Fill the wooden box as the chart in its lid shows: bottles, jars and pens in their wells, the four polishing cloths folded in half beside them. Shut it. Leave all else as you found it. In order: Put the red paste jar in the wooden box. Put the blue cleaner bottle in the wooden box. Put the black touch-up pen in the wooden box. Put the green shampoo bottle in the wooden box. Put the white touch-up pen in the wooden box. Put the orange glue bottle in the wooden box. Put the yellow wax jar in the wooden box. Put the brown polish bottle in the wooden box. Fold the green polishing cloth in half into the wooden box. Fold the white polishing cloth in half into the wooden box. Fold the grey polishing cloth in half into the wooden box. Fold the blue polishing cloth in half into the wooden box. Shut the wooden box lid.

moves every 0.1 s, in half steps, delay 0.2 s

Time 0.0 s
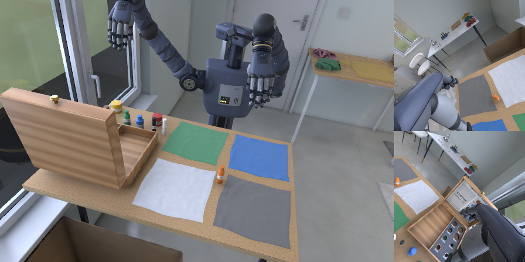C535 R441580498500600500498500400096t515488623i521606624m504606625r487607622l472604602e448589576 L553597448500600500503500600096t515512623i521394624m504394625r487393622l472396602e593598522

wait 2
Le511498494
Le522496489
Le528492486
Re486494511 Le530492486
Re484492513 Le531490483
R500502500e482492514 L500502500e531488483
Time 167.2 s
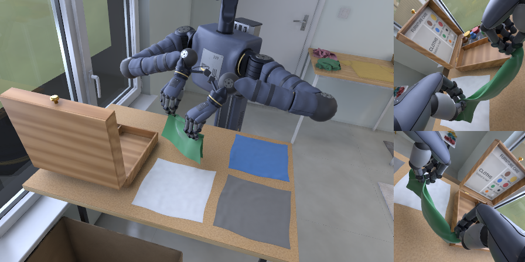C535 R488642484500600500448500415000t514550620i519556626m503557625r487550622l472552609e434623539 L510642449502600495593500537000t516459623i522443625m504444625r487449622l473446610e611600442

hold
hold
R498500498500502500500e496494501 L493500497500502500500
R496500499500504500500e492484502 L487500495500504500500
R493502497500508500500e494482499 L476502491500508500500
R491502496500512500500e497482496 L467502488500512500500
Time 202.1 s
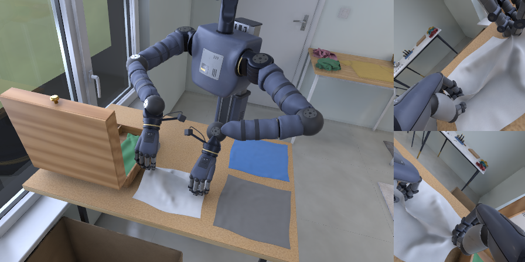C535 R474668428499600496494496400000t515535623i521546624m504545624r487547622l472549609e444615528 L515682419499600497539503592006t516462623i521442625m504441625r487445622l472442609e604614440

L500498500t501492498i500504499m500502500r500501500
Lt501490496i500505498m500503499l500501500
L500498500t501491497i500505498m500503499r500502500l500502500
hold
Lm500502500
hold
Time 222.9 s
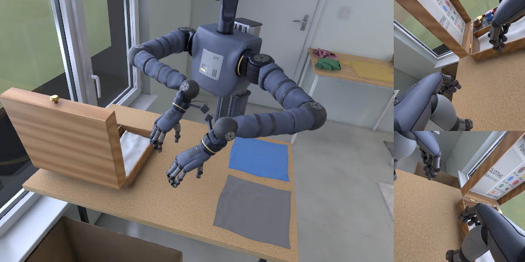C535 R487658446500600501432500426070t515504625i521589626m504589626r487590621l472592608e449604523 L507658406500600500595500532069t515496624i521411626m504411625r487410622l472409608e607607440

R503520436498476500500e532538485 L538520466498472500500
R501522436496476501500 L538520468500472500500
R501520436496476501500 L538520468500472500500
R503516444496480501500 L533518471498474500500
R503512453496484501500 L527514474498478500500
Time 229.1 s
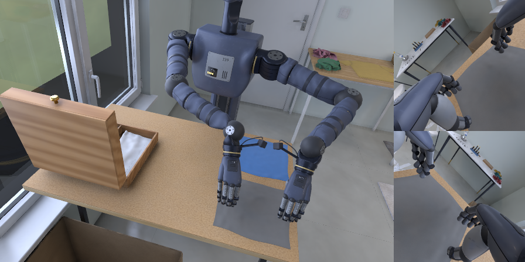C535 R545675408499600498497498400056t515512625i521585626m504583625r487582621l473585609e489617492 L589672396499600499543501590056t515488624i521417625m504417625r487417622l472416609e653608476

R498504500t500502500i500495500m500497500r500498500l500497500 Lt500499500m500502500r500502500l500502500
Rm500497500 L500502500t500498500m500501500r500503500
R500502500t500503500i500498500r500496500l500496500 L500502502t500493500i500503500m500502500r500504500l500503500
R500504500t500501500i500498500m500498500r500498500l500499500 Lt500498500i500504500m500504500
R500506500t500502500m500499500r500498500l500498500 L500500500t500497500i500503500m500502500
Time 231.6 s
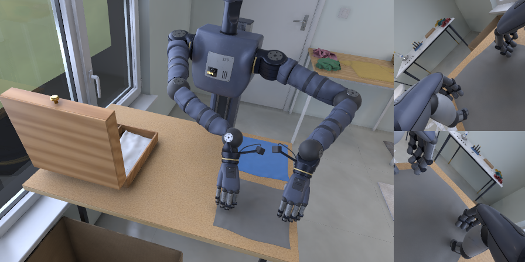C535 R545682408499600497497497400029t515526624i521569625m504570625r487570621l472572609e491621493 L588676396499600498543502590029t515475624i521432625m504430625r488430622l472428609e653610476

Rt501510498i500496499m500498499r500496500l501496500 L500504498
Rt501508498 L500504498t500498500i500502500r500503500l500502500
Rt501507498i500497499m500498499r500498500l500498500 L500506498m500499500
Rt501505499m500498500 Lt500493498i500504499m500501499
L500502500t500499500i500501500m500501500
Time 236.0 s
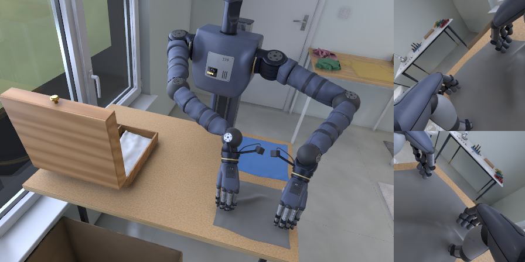C535 R545682408500600497497497400046t515516624i521577625m504577625r487578622l473580609e491621493 L588680395499600497545503589070t515496624i521411625m504411625r488411622l472409609e652611475

R500510500 L500506500
L500508498
hold
R498508500 L500504498
Rt502500500 L500504498
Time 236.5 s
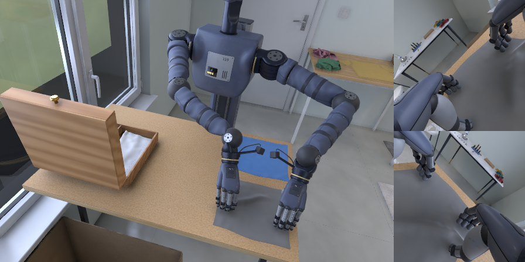C535 R545682408500600498497498400046t514516624i521577625m504577625r487578622l473580609e492622493 L588682395499600497545503589070t515496624i521411625m504411625r488411622l472409609e651612475

L500506500
L500508500
hold
Rt502499501
Lt501497501i500502501r500505499l500505501
Lt501492501i500504501m500502500r500506500l500506501
Lt501499500i500501500m500500499r500503500l500503500
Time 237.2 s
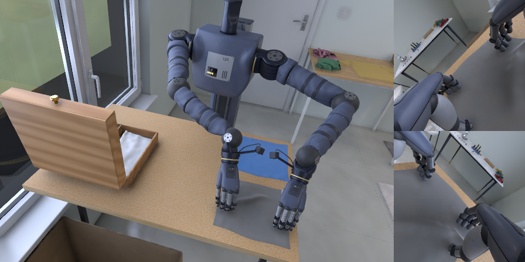C535 R545682408500600498497498400045t515517624i521577625m504577625r487578622l473580609e492622493 L588682395499600497545503589070t514496624i521412626m504411625r488413622l472412609e651612475

R500506498t502498500 Lt501495500i500501500m500501500r500502500l500501500
Lt501491500i500503500m500501500
R500508498 Lt501488500i500505500m500503500
L500506498r500501500l500501500
Lt501498500i500499500m500501500
Lt501495500i500502500m500503500r500504500l500504500
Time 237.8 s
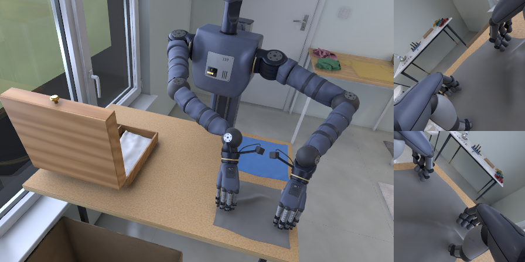C535 R545682408500600498497498400046t515517624i521577625m504577625r487578622l473580609e492622493 L588682396499600498545502590062t514492624i521417626m504413625r488416622l472414610e651612475

Rt502498501 Lt501499500i501500500m500500501r500501500l500501500
R500506500 Lt501494500i500503500m500501500r500503500l500502500
Lt501499500i500499500r499500500l500499500
Lt501494500i500502500m500502500r500503500l500502500
R500508500 Lt501498500i500501500r500499500l500499500
Lt501496500r500502500l500503500
L500508498t501497500m500502500r500498500l500498500
Rt502497500 Li500501500m500501500r500503500l500503500
Lt501492500i500503499m500502499r500503500
L502508498498500502500t501494501i500501500m500503500r501500500l500500499
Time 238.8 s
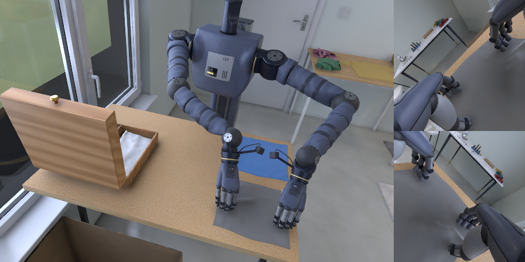C535 R545682408500600498497498400045t515517625i521577625m504577625r487578622l473580609e491622493 L588682395499600498545503589059t514492624i521419626m504418626r487420622l472418610e651612475

Lt501494500i500502500m500502500r500502500l500502500
Lt501498500i500499500r500498500l500498500
R500510498t502496500 Lt501495500i500502500r500504500l500504500
L500508498t501497500i500499500m500501500r500498500l500498500
R502508500 Lt501496500i500501500r500502500l500502500
R502508500 Lt501491500i500503500m500502500r500503500l500503500
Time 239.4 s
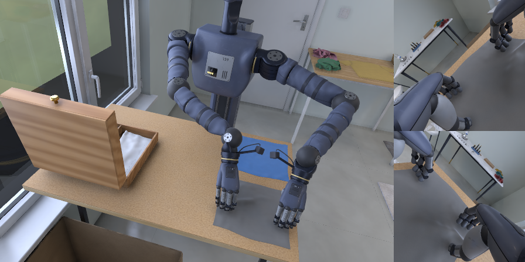C535 R545682408500600498497498400046t515516624i521577625m504577625r487578622l473580609e491622493 L588682395499600497544503590056t514492624i521422625m504420625r488423622l472421609e651612475

Lt501487499i500506499m500503499
Lt501497500i500501500m499500500r500499500l500499500
R500510500 L502506498t501493500i500502500m500502500r500503500l500503500
Rt501499500r500496500l500495500 Lt501497500i500499500r500499500l500499500
Rt500505500i500498500m500498500r500495500l500494500 Lt501496500i500501500m501500500r500503500l500503500
Rt500504500i500496500m500496500r500497500l500497500 Lt501491500i500503500m500501500r500503500l500502500
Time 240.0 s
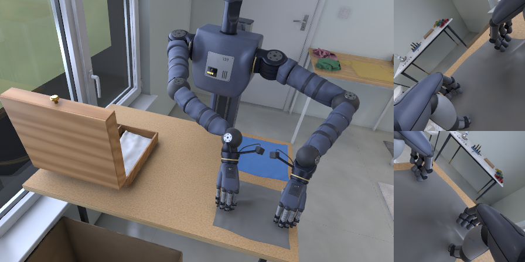C535 R545682408500600498497498400046t515516624i521577625m504577625r487577622l473580609e491622493 L588682395499600497545503589049t515488624i521425625m504423625r488426622l472424609e651612475

Ri500498500m500499500r500497500l500498500 L500506498t500494500i500501500m500503500r500500499l501500500
R500508498t501501500i500499500m500499500 Lt500494500i500502500m500505500r500501500l500501500
Rr500498500l500498500 Lt500494500m500504500
R499508496498500500500t501504500i500498500m500498500r500497500l500497500 Li500503500m500505500r500503500l500503500
Rt501501500i500499500r500498500l500499500 Lt501495500i500501500m499500500r500504500l500504500
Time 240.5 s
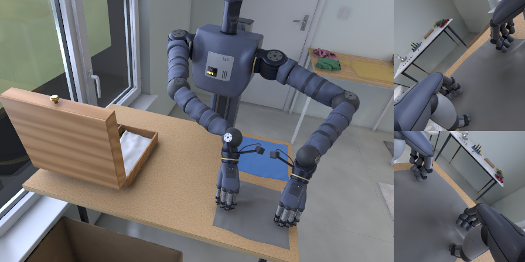C535 R545682408500600498497498400042t514518624i521575625m504575625r488572622l473574609e491622493 L588682395499600497545503589043t514485624i521428625m504427625r488428621l472426609e651612475

Rt501505500i500496500m500495500r500497500l500497500 Lt501497500i500501500m500501500r500502500l500501500
Ri500496500m500495500 Lt501494500i500503500m500503500r500502500l500502500
Rt501510500i500496500m500495500r500497500l500496500 Lt501488500i500504500m500505500r500503500l500503500
Rt501505500i500496500m500495500 Li500504500m500505500
Rt501500500i500496500m500495500r500496500l500496500 Li500504500m500505500r500504500l500504500
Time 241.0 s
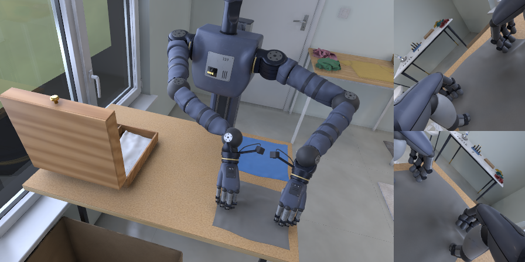C535 R545682408500600497498497400036t514518624i521570625m504569625r488568622l473570609e491622493 L588682396499600497545503589037t514483625i521431625m504431625r488432622l472429609e651612475

Ri500496500 Lt500493499i500504500
R497508496498500500500t502502500i500501500m500500499r500496500l500496500 L502508498498500500500t500496499i501500500m501500500r500505500l501505500
Rt502508500i500499500m500500499r500497500l500497500 Lt501491498i500502499m500501499r500504500l501505500
Rt501507500i500497500m500499500r500501500l500501500 L500506498t501487497i500504499m500502499r500504500l500504500
Rt501503500r500502500l500501500 Lr500502500
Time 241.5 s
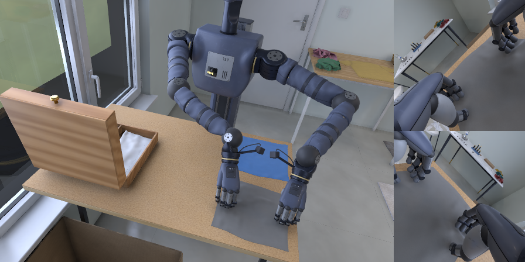C535 R545682408500600497498497400031t514519624i521567625m504564625r488563622l472565609e491622493 L588682395498600496545504589024t515475624i521435625m504436625r488438622l472436610e652612475

Rt501507499i500499499r500498500l500498500
R497508496498502500500t501503500i501500500r500501500l500501500 Lt499506502i500497501m500498501r500497500l500498500
Rt502508499i500499500r500495500l500496500 Lt500503502i500499501m500499501r500501500l500501500
Rt502511499i500496500m500499500 Lt500498500i500502500m500501500
Rt502514498i500495499m500498499 Lr500503500l500503500
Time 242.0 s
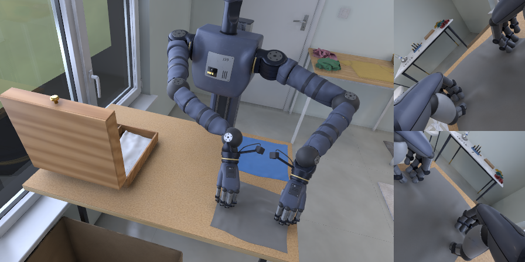C535 R545682408500600497497497400028t514520624i521564625m504563625r488563622l472565609e491622493 L588682395498600496545504589013t515466623i521438625m504437625r488439622l472437610e651612475

Ri500496499l500498500 Lt500498500m500502500r500503500l500503500
Rt501510498i500497499m500497499r500498500l500498500 Lt500500501
Rl500498500 Lt500502500i500499500
Ri500498500m500498500r500498500l500498500 Lt500502500m500501500r500501500
Rr500498500l500498500 Lt499506501i500496501m500498500r500493500l500495500
